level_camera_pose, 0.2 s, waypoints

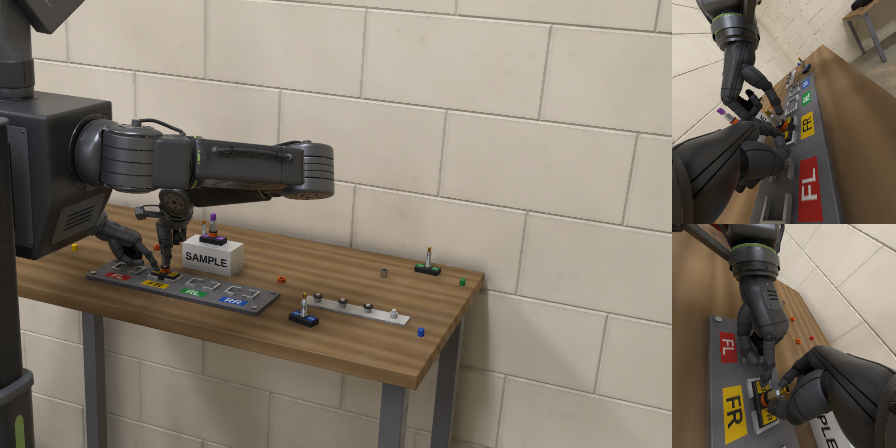R -319 650 1684, 1 100 0, -35 0 94, 8, tips 13 25 105, 13 54 105, 5 38 59, -8 34 52, -18 34 47. L -393 690 1700, 22 97 1, -97 22 -6, 0, tips 27 -65 79, 24 -92 102, 5 -34 54, -9 -32 49, -19 -31 46. Base. Camera 1567, 2 31 95, 100 -5 0
R420663671501600500465500594008t500500500i500500500m500500500r500500500l500500500 L402673675522597501403522494000t500500500i500500500m500500500r500500500l500500500 B500500500

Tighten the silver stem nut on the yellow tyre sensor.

R420663671501600500465500594005t490503500i510497500m500500499r500500499 L402673675521598501402521494000i500506502m500501500
